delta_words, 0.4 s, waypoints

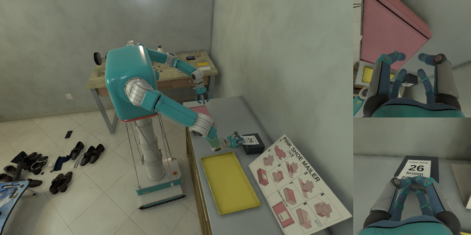R 369 932 772, 88 31 36, 1 74 -67, 0, tips 0 -6 123, 8 0 122, 0 6 123, -7 0 122. L 154 851 1110, 23 95 -22, 2 22 97, 39, tips 0 26 123, 27 0 123, 0 -26 123, -27 0 123. Base. Camera 1842, -4 67 74, 100 6 0

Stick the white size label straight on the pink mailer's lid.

R left 33 up 65 away 7 tipaway 0 open 1t500506496i490500494m500488493r510501494 L left 1 up 1 tipaway 0 open 1t500500500i500500500m500500500r500500500 B500500500
